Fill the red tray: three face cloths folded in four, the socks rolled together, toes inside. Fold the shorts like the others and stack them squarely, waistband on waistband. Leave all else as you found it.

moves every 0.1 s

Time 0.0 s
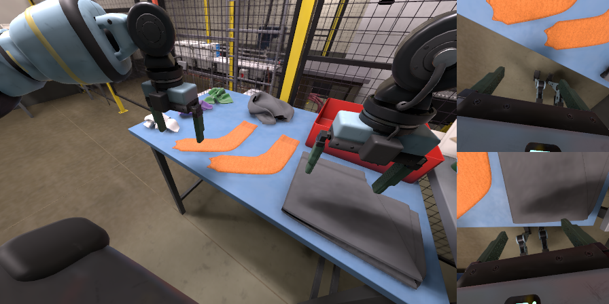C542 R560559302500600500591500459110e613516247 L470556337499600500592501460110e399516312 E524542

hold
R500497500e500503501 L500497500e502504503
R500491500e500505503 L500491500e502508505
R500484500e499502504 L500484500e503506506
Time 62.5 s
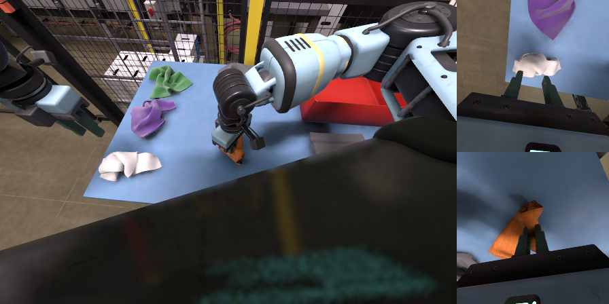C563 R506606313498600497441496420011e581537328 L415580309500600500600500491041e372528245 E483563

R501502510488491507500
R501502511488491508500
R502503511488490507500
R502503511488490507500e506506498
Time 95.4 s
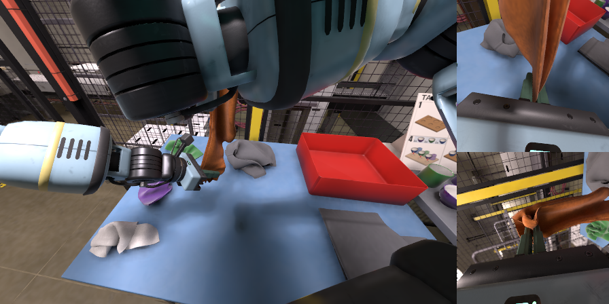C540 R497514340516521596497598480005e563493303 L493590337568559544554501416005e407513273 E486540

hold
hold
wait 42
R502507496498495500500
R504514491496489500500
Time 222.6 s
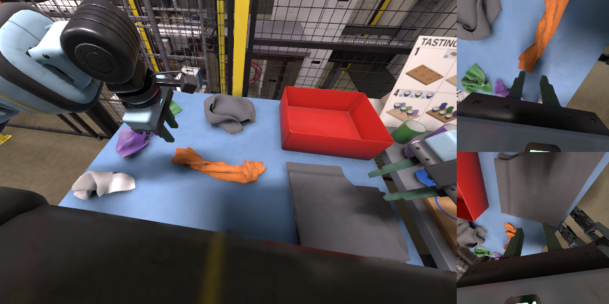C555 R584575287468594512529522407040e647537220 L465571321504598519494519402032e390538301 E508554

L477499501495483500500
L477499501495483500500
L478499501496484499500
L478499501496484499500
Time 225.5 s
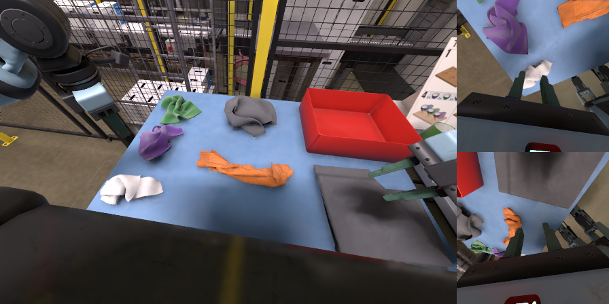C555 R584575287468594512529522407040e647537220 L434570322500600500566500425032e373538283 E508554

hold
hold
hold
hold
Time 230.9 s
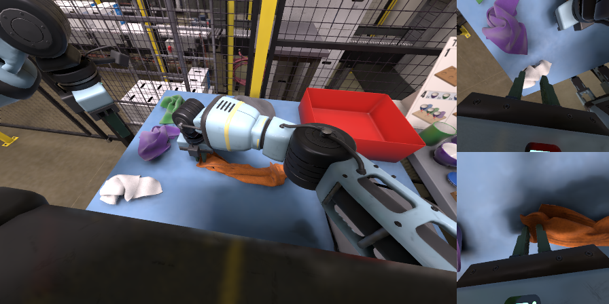C555 R477621333500600500599500486011e542555293 L434569322500600500566500425032e372538283 E508554

hold
hold
hold
R500503500500500500497
hold
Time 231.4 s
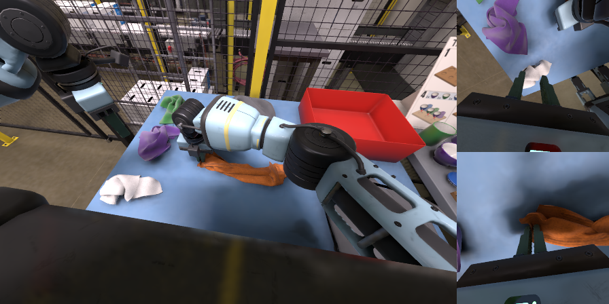C555 R477621333500600500599500486006e542555293 L434569322500600500566500425032e372538283 E508554

hold
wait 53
R502495499500500502500e509502502
R506479499500500506500e524497506
R509467500501500508500
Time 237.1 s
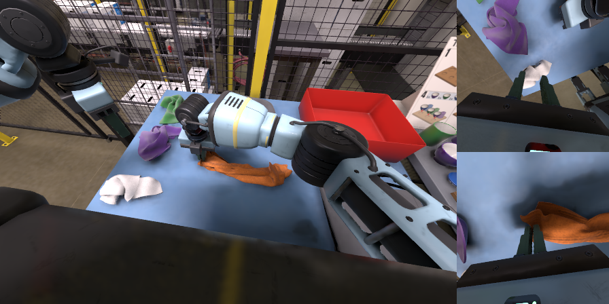C555 R479615333495600501599505486005e547555294 L434569322500600500566500425032e372538283 E508554

R509462500501500509500
R508463499501500509500
R509463499501500508500
R509464499501500508500
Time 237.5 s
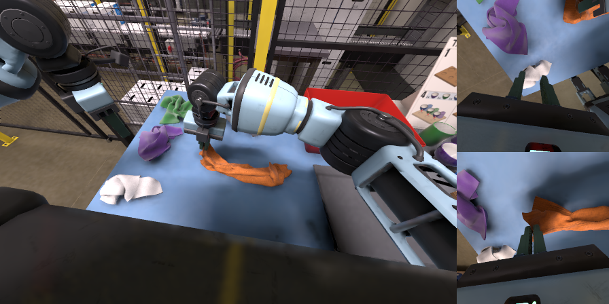C555 R483599333482598503597518486005e561549297 L434570322500600500566500425032e372538283 E508554

R509464500501500509495
R513465500501500509500
R519469499501500509500
R524472499500500510500
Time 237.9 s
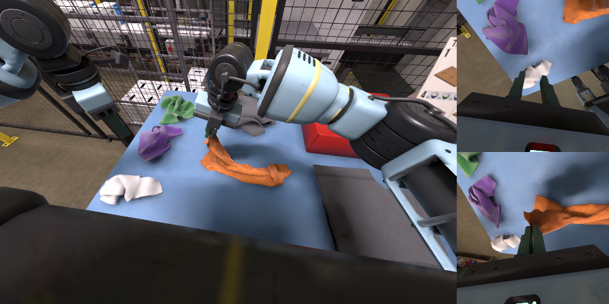C555 R490584332468595505594532486004e574546297 L434570322500600500566500425032e372538283 E508554

R526472499501500510500
R526472499501500509500
R525473499501500509500
R525473499501499510500
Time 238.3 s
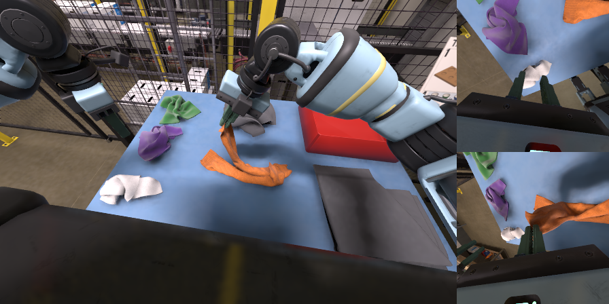C555 R501572332455589507588546487004e589545293 L434570322500600500566500425032e372538283 E508554

R525473499501499510500
R526472500501500510500
R526472500501500510500
R525472499501500510500
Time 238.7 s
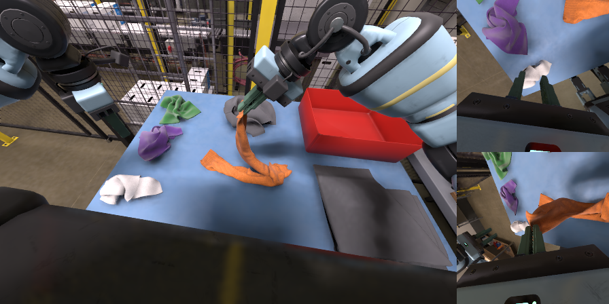C555 R513559332442581508580559489004e602545288 L434570322500600500566500425032e372538283 E508554

R525472499501500510500
R525472499501500510500
R525472499501500510500
R525472500502500510500
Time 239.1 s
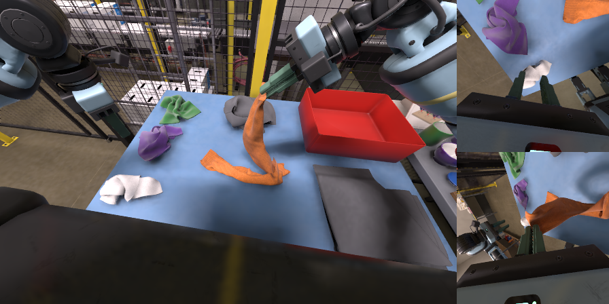C555 R524547331430571510570571490004e611546282 L434570322500600500566500425032e372538283 E508554

R526472500502500510500
R524473500501500509500
R521473500501500509500
R519472501501500509500
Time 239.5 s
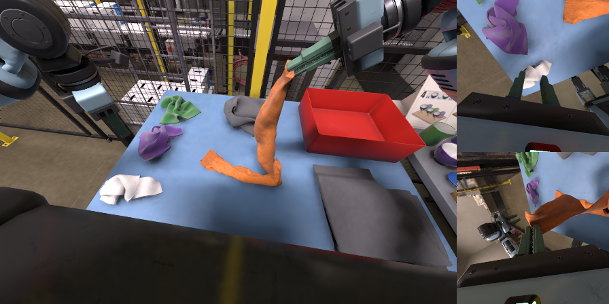C555 R534534331421560512559580491004e618546277 L434570322500600500566500425032e372538283 E508554

R519472501501500509500
R519472501501500509500
R519472501501500509500
R514478501501500507500
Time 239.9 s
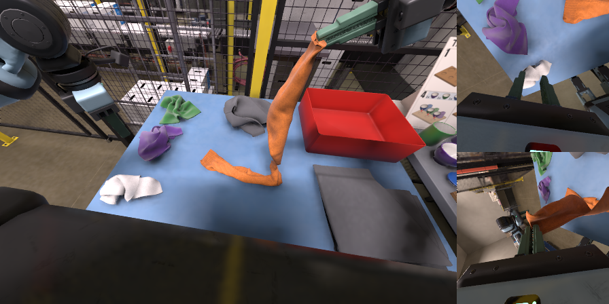C555 R542522332414549513548587493004e621545275 L434570322500600500566500425032e372538283 E508554

R506490501501500504500
hold
hold
hold
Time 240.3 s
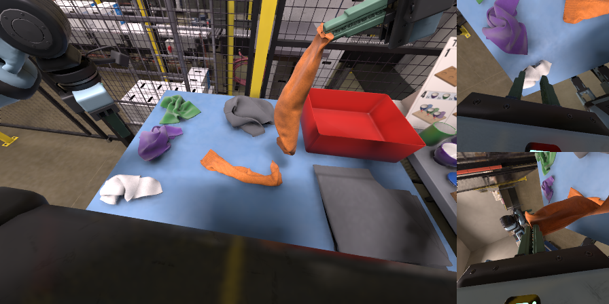C555 R543521332412547513546588493004e621545274 L434570322500600500566500425032e372538283 E508554

hold
hold
hold
hold
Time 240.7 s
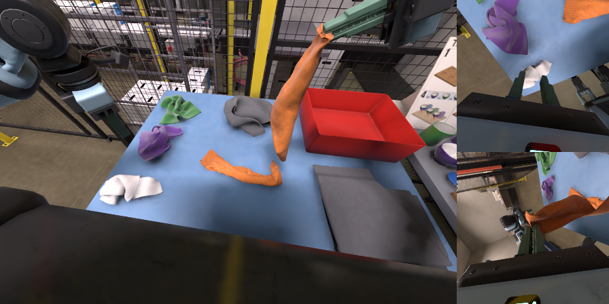C555 R543521332413547513546588493004e621545274 L434570322500600500566500425032e372538283 E508554

hold
hold
L513509504500498500500
L527518507500495500497
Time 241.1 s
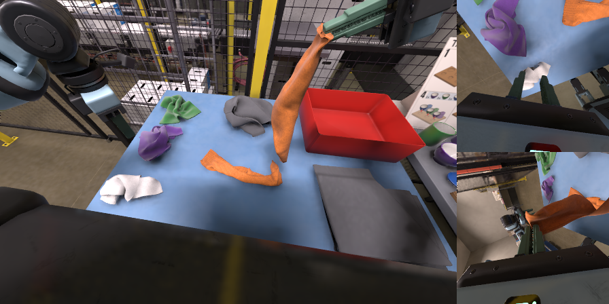C555 R543521332413547513546588493004e621545275 L438572324500600500568500427032e374539285 E508554

L533521509500494500500
L532520509500494500500
L531521508500494500500
L531520508500494499500
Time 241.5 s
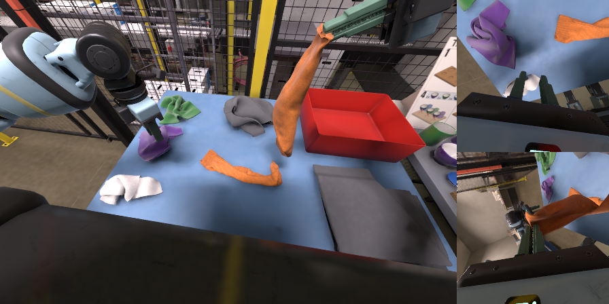C555 R543521332413547513546588493004e621545274 L452581327500600500575500433029e383543295 E508554

L531521508500495499500
L531521509500495500500
L531521509500494500500e524507516
L531520509501494500500
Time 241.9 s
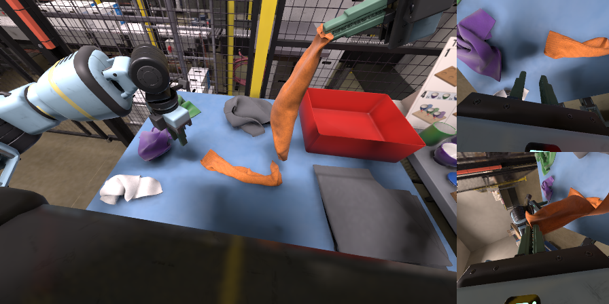C555 R543521332413547513546588493004e621545274 L465591331500600499580500440029e394548302 E508554

L531520509501494500500
L530521508500495500500
L526525506500497500500
L521529503
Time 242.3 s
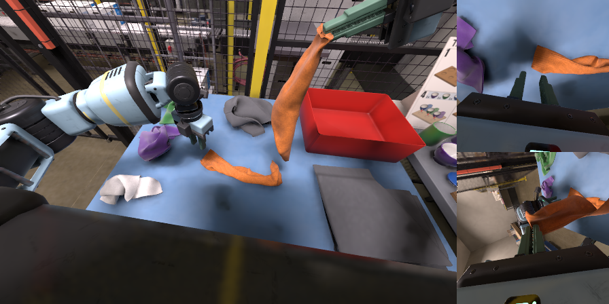C555 R543521332413547513546588493004e621545274 L478601334499600500584500445029e405552308 E508554

L519531503
L517530503
L511526501
L504521500
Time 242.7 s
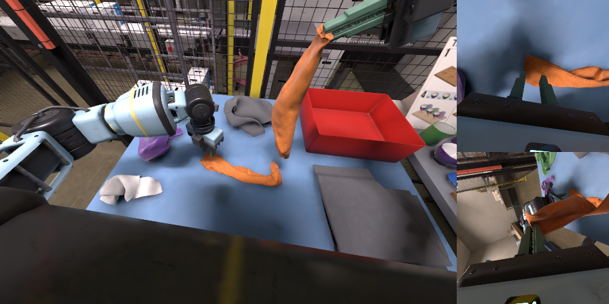C555 R543521332413547513546588493004e621545274 L484613335499600500583500445029e412559309 E508554

L500518500
L499517500
L499514500
L500509500e499501499
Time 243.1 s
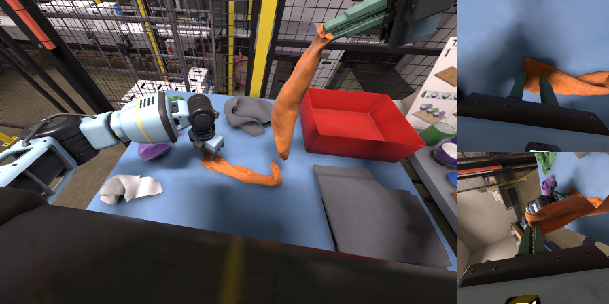C555 R543521332413547513546588493004e621545274 L484620335499600500583500445029e412563308 E508554

L500506500e499499500
L500505501
L500504501
hold
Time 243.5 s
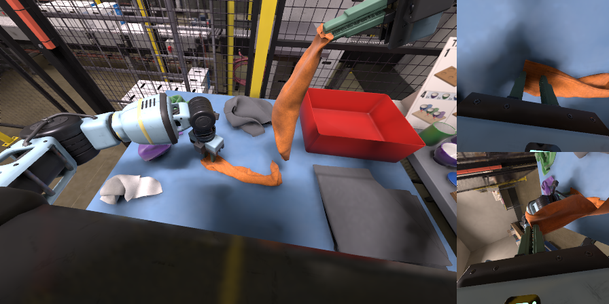C555 R543521332413547513546588493004e621545274 L484622336500600500583500445029e412563308 E508554

L500503500500500499490
L500502500500500499490
hold
L500503499500500500504
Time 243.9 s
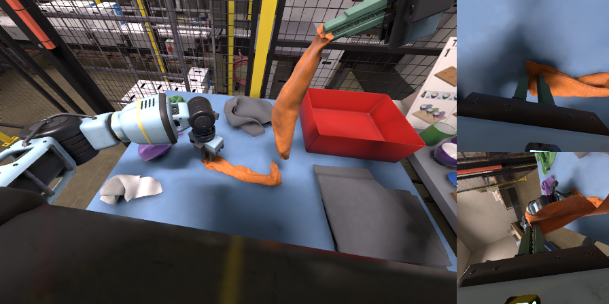C555 R543521332413547513546588493004e621545274 L484622336500600500583500445019e412563308 E508554

L500503499500500500497
hold
hold
hold
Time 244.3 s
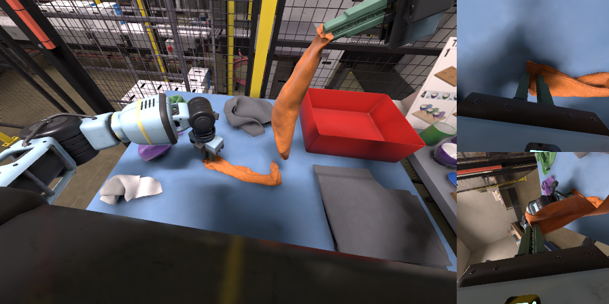C555 R543521332413547513546588493004e621545274 L484622336500600501583500445016e412563308 E508554

L499502500499500500494
hold
hold
L500503499500499500497
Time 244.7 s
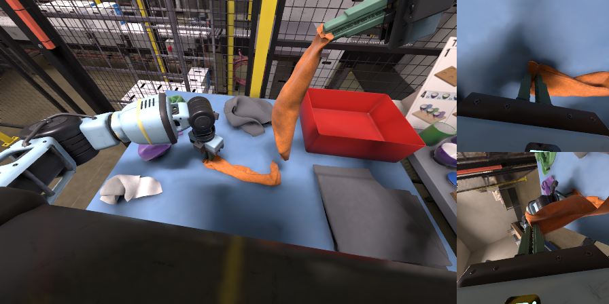C555 R543521332413547513546588493004e621545274 L484622336500600500583500445006e412563308 E508554

L500503499500499500497
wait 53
L500500500
L499487500498499498500
L498471500497498495495
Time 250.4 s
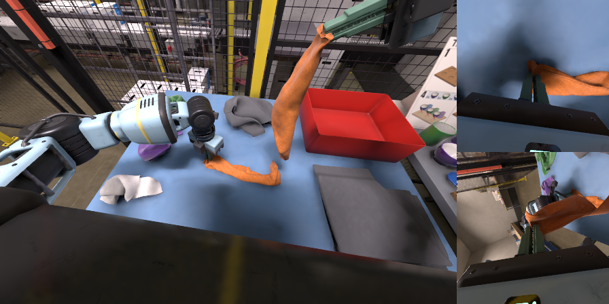C555 R543521332413547513546588493004e621545274 L483619335501600499584499446005e411562308 E508554

L498463500496498494500
L498463499496498494500
L498463500496497494500
L498463501496497494500e491484500
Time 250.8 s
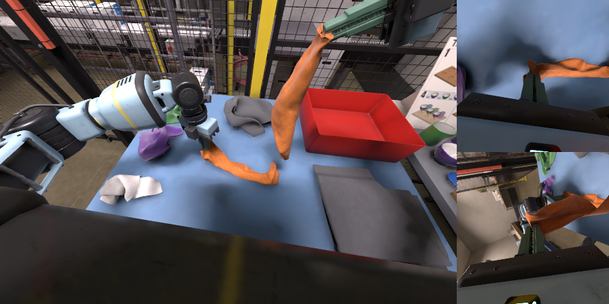C555 R543521332413547513546588493004e621545274 L483603335511599494586488450003e407557308 E508554

L498463501496497494500
L498463500496497494500
L496463501496497492500
L494463502496496490500
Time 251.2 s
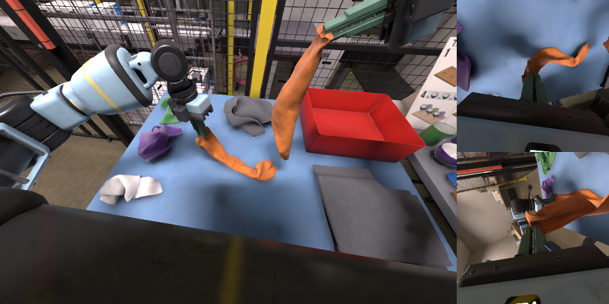C555 R543521332413547513546588493004e621545274 L481587336521597489586476455003e403551307 E508554

R500500500 L493463502495495489500
L493463502495495488500
L494462502495496488500
L494462502495496488500e489490495
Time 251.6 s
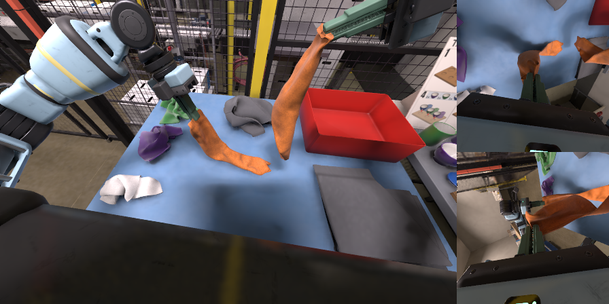C555 R543521332413547513546588493004e621545274 L479570337539591485583458463003e398548305 E508554

L494463502495496488500
L493463502495496488500
L493463502495496489500
L493462502495495489500
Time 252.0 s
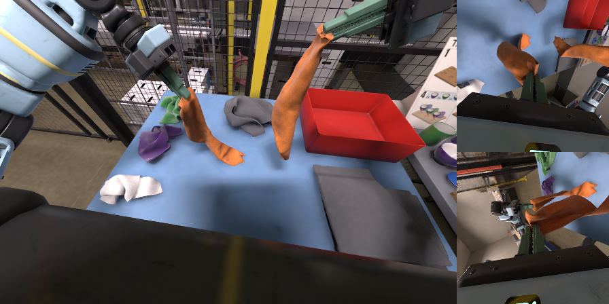C555 R543521332413547513546588493004e621545274 L476553337555581482576442472003e394544303 E508554

L494463502495495488500
L494463502495496488500
L495467502496495489500
L496470502497494489500e492495495
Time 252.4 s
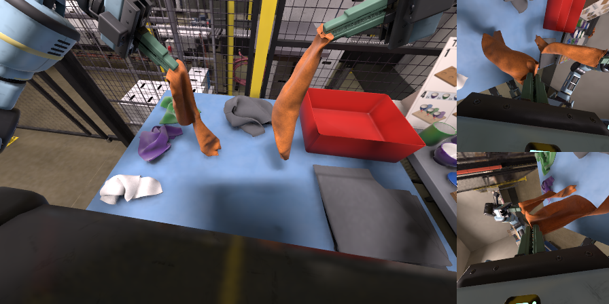C555 R543521332413547513546588493004e621545274 L473537338570569481567428482003e392542301 E508554

L496472502497494488500e491496494
L496472503497494488500
L497472503498494489500
L497475502498495490500
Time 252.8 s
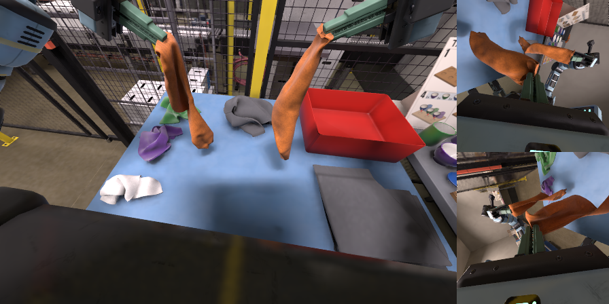C555 R543521332413547513546588493004e621545274 L472525339582555486554417490003e388541299 E508554

L498484501498497493500
hold
hold
hold
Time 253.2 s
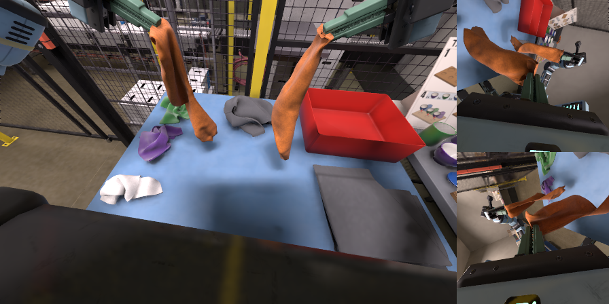C555 R543521332413547513546588493004e621545274 L471521340586550487549413493003e387541299 E508554

L500500500
hold
hold
hold
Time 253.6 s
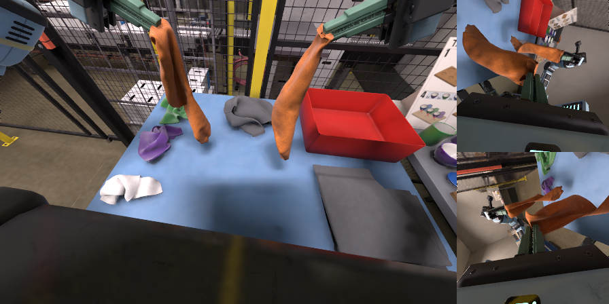C555 R543521332413547513546588493004e621545274 L471521340586550487549413493003e388541299 E508554

hold
hold
hold
hold
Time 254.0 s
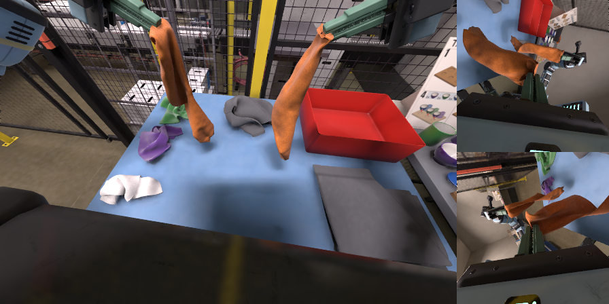C555 R543521332413547513546588493004e621545274 L471521340586550487549413493003e388541299 E508554

hold
hold
hold
hold
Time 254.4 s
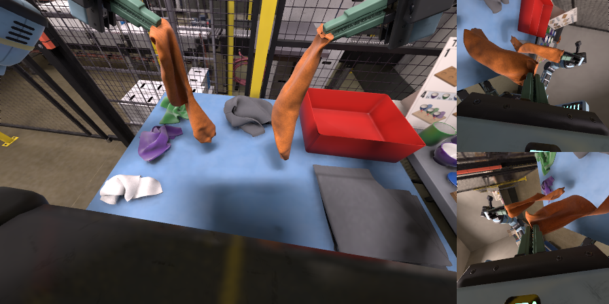C555 R543521332413547513546588493004e621545274 L471521340586550487549413493003e388541299 E508554

hold
hold
hold
hold
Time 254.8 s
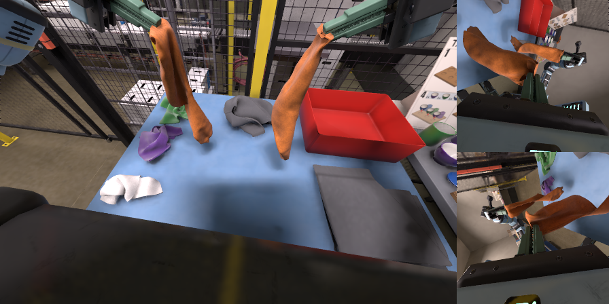C555 R543521332413547513546588493004e621545274 L471521340586550487549413493003e388541299 E508554

hold
hold
hold
hold
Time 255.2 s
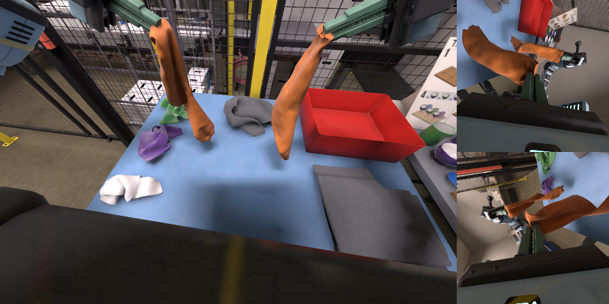C555 R543521332413547513546588493004e621545274 L471521340586550487549413493003e388541299 E508554

hold
hold
hold
hold
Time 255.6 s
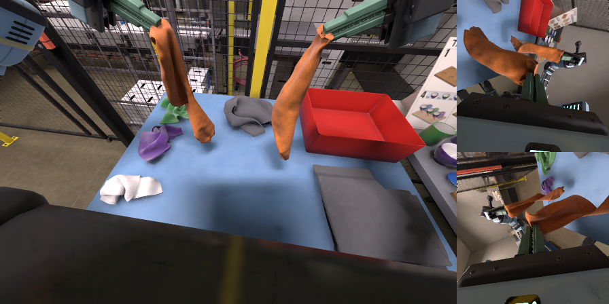C555 R543521332413547513546588493004e621545274 L471521340586550487549413493003e388541299 E508554

hold
hold
hold
hold
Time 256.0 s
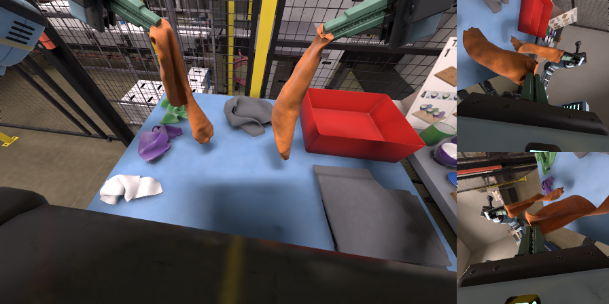C555 R543521332413547513546588493004e621545274 L471521340586550487549413493003e388541299 E508554

hold
hold
hold
hold
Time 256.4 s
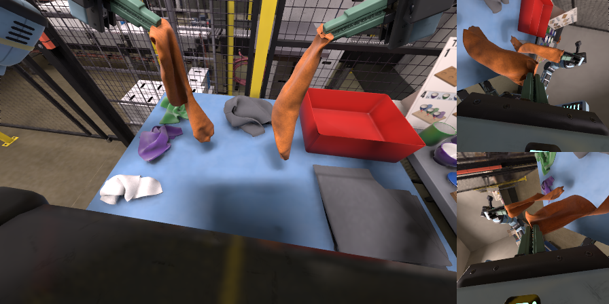C555 R543521332413547513546588493004e621545274 L471521340586550487549413493003e388541299 E508554

hold
R500457500 L500457500
R500427500e483448517 L500427500
R500482498 L500483498e503486502
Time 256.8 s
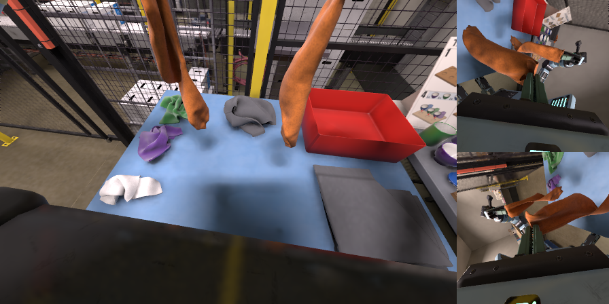C555 R543503331413547513547588494004e617534278 L471503339586550487549413492003e393532302 E508555

R500550500 L501550500e482529488
R500514503 L500513503e496509498
R500453501 L500453501e517472510
R500488497 L500488497501500501500e503490502
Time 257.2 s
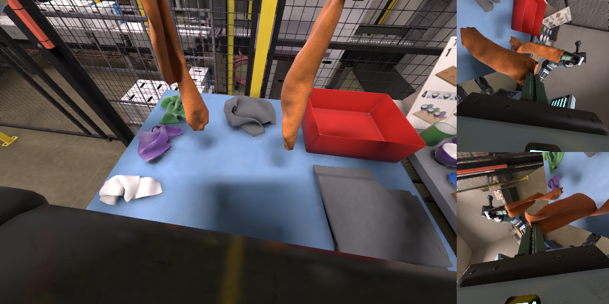C555 R543503332412547513546589494004e618534278 L471503339586550487549413492003e393532302 E508555

R500556498 L500556498
R500559503 L500559503
R500521502 L500521502
hold
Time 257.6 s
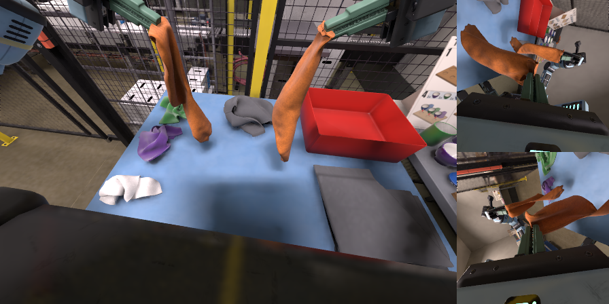C555 R543520332412546513546589493004e621544273 L471520339586550487549413493003e387541298 E508554

hold
R500501500 L500501500
hold
hold
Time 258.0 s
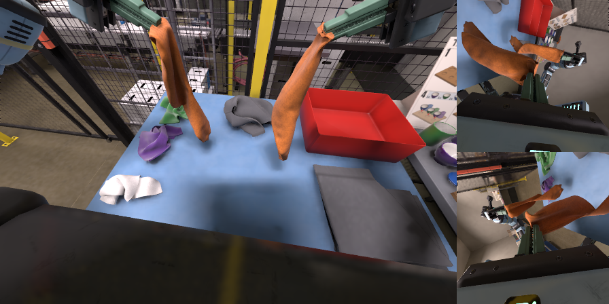C555 R543521332413547513546588493004e621544274 L471521340586550487549413493003e387541298 E508554

hold
hold
hold
hold
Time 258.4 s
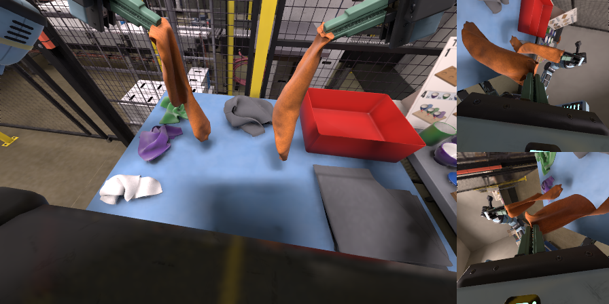C555 R543521332413547513546588493004e621545274 L471521340586550487549413493003e387541298 E508554

hold
hold
hold
hold
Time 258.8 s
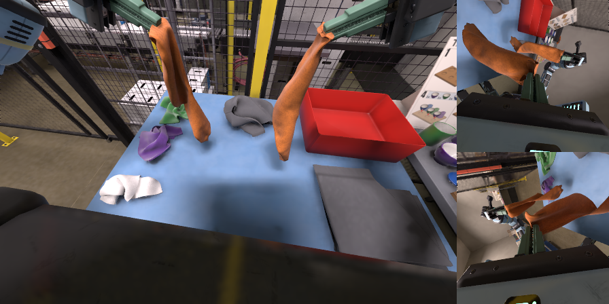C555 R543521332413547513546588493004e621545274 L471521340586550487549413493003e387541298 E508554

hold
hold
hold
hold
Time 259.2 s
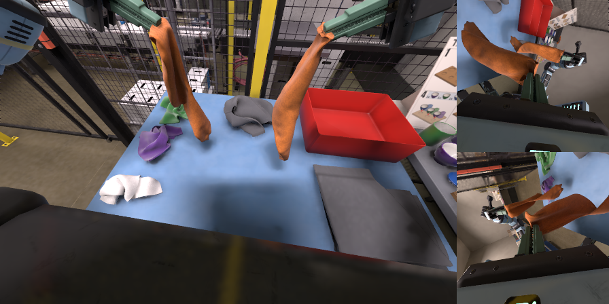C555 R543521332413547513546588493004e621545274 L471521340586550487549413493003e387541298 E508554

hold
hold
hold
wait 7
R505501492500503500500 L486498504500500501500
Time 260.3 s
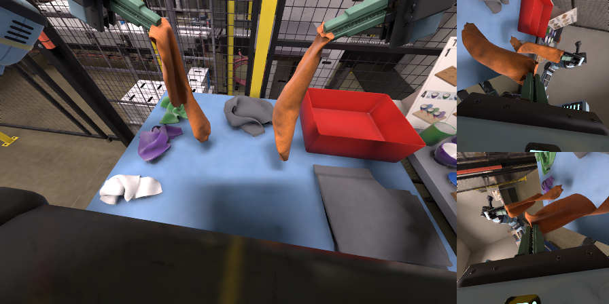C555 R543521332413547513546588493004e621545274 L471521340586550487549413493003e387541298 E508554

R510501485500507499500 L471496508
R512501481500508499500 L466495508500500502500
R511500481499508499500 L467495508501500502500
R512501482499508500500 L468495509501500502500
